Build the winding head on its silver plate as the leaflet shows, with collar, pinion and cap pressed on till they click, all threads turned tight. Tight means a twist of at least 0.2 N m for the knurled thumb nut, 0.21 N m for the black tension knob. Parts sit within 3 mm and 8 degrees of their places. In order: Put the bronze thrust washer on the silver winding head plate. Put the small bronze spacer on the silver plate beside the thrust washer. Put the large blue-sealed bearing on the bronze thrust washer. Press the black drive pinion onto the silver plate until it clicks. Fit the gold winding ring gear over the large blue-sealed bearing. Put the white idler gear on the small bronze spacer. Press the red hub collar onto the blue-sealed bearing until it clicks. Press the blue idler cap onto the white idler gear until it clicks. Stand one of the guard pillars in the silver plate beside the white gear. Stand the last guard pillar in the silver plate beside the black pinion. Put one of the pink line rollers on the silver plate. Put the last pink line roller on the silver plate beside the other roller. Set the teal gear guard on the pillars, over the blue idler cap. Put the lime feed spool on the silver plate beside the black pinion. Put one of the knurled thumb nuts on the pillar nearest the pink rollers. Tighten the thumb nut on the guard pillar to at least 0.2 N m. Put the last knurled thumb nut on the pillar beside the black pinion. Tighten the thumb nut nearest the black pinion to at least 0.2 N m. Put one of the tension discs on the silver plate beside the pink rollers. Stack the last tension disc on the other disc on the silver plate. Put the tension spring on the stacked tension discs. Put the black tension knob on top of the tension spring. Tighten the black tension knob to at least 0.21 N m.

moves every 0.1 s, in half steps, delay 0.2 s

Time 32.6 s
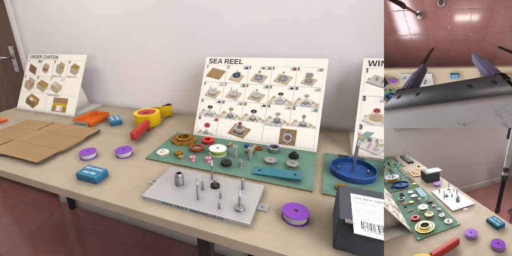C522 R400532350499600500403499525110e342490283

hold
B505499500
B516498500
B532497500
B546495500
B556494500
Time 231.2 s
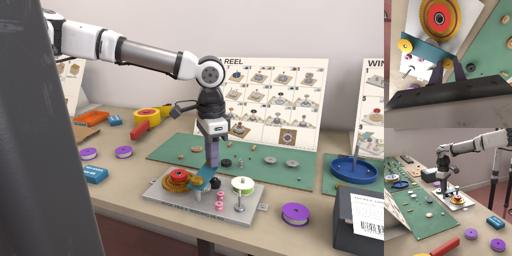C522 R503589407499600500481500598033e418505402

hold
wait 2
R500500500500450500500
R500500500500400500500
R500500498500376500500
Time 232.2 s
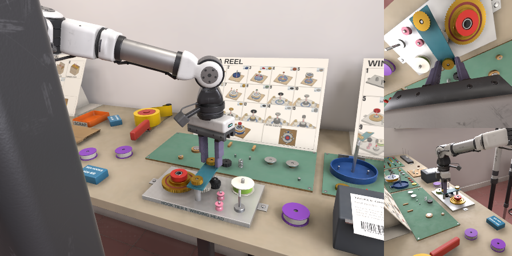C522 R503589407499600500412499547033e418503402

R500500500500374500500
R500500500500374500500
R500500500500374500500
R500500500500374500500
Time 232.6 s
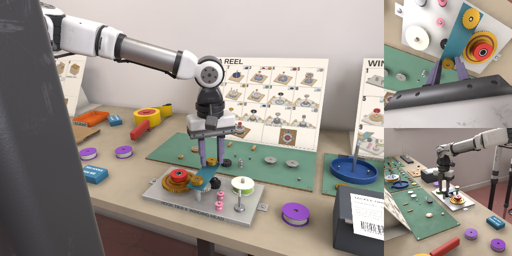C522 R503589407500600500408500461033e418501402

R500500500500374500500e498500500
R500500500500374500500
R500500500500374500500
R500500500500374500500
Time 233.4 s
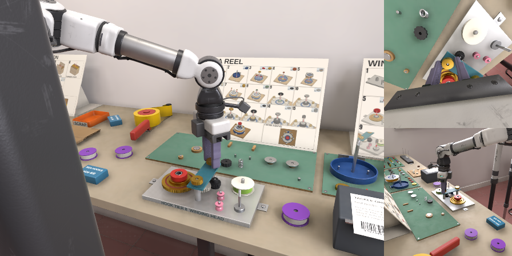C522 R503589407500600500558501419033e420498402

R500500500500374500500
R500500500500374500500
R500500500500374500500
R500500500500372500500
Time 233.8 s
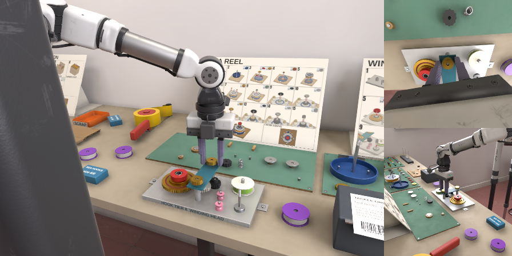C522 R503589407499600500600501505033e421496402

R500500500500372500500
R500500500500374500500
R500500500500382500467
R500500500500424500500
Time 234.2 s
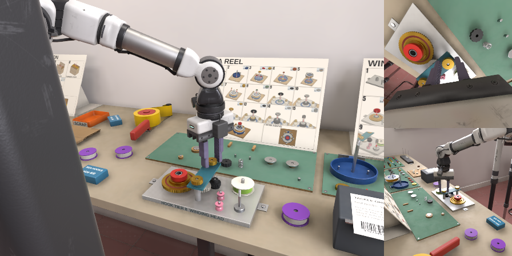C522 R503589407499600500567500574033e422492401

R500498500500468500500
hold
hold
R500500500
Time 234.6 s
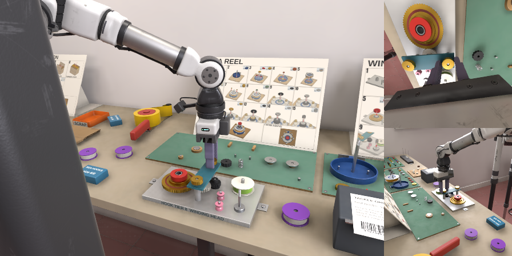C522 R503589407499600500527500596025e423491401

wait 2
R500500500500550500500
R498500500500600500500
R498500500500624500500
R498500500500624500500
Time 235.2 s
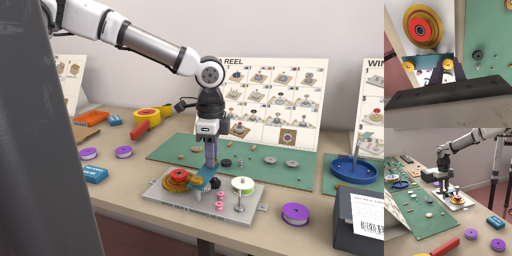C522 R503589407499600500548500588024e423492401

R500500500500626500500
R500500500500626500500
R500500500500626500500
R500500500500626500500
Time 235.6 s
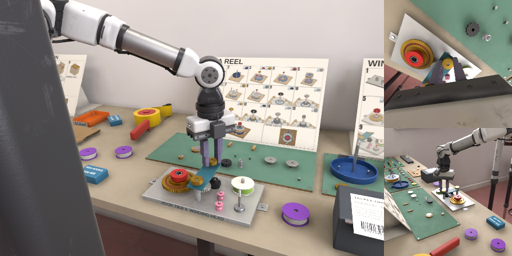C522 R503589407499600500598500519024e421495401

R500500500500626500500
R500500500500624500500
R500500500500624500500
R500500500500626500500
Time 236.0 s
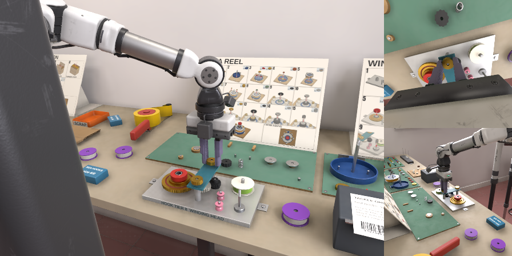C522 R503589407500600500577500436024e420498402

R500500500500626498500
R500500500500626498500
R500500500500626500500
R500500500500626500500
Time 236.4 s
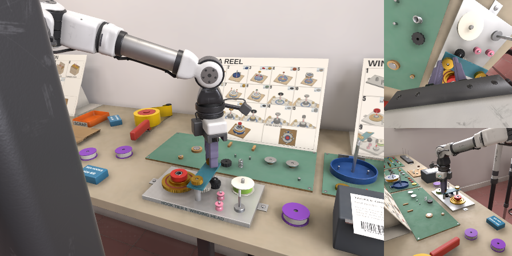C522 R503589407500600500488500401024e419500402

R500500500500626500500
R500500500500626500500
R498500498500626500500
R498500498500626500500
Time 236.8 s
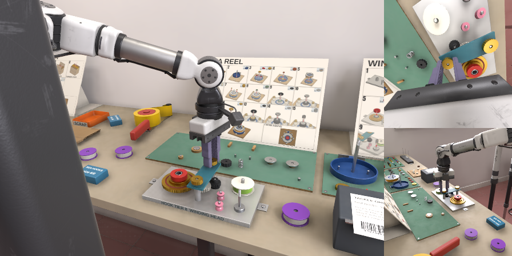C522 R503589407500600500422500438024e418502402

R498500498500626500500
R498500498500624500500
R498500500500624500500
R498500500500620500500
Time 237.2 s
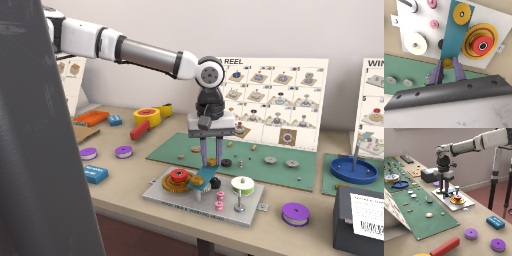C522 R503590407499600500405499531024e418504402

R498500500500598500500
R498500500500570500500
R498500500500554500500
R498500500500548500500
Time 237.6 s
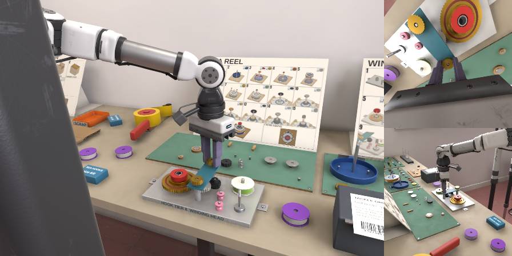C522 R503590407499600500446500584024e418505402

R500500500500532500500
R500500500500514500500
hold
hold
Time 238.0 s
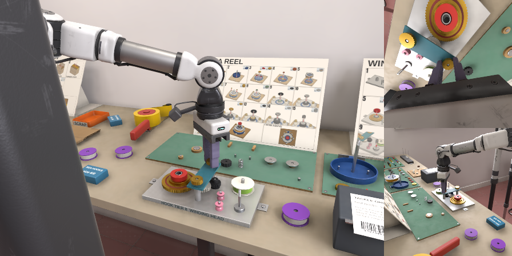C522 R503590407499600500466500594025e418505402

R500500500500516500500
R502500500500530500500
R502500500500524500500
R500500500500510500500
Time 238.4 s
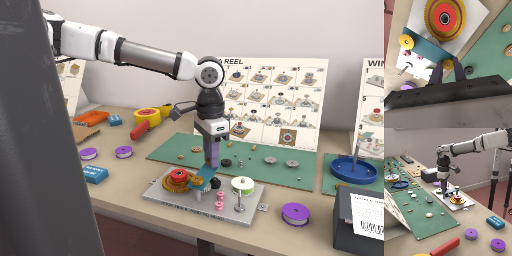C522 R503590407499600500475500597025e418505402

hold
hold
R500500500500500500510
R500500500500500500509
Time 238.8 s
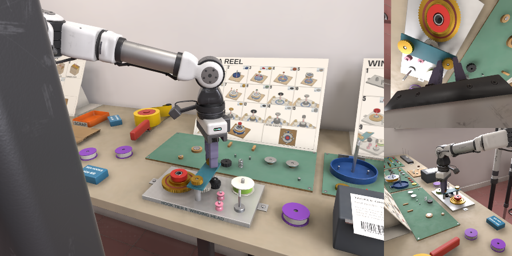C522 R503590407499600500480500598024e418505402

hold
hold
hold
hold
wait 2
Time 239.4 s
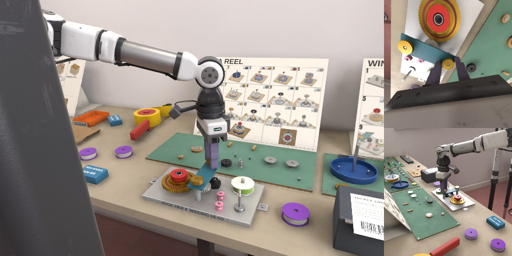C522 R503590407499600500480500598033e418505402

R500500500500464500500
R500500500500426500500
R500500500500406500500
R500500500500406500500
R500500500500406500500
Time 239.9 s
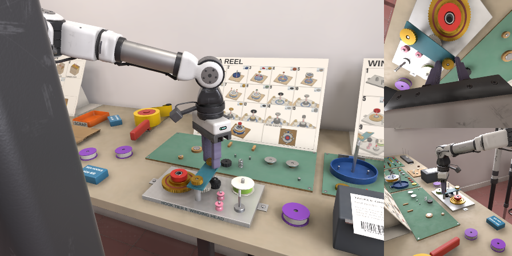C522 R503590407499600500442500582033e418505402

R500500500500412500467
R500500500500442500500
R500500500500476500500
hold
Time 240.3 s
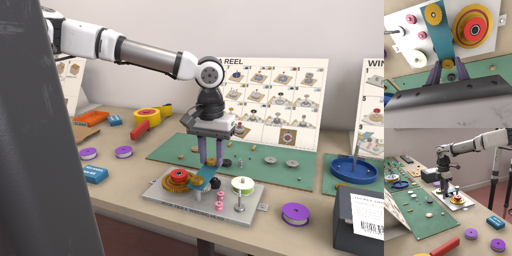C522 R503590407499600500407499537031e418504402

hold
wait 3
R500500500500516500500
R500500500500528500500
R500500500500524500500
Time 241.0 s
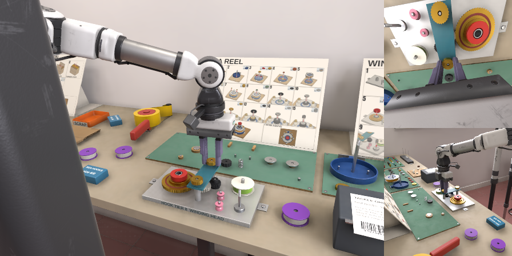C522 R503590407499600500407499536024e418504402

hold
hold
R500500500500502500510
R500500500500502500509
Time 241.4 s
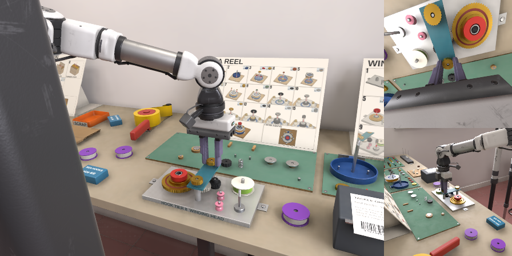C522 R503590407499600500412500547024e418504402

hold
hold
hold
hold
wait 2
